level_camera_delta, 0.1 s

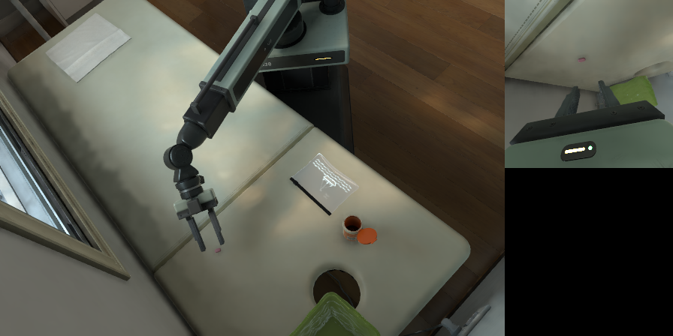R -322 1004 319, 24 58 -78, 96 0 29, 44. Camera 1081, -18 87 47, 98 20 0

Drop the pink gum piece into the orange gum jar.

R500504500500500500500
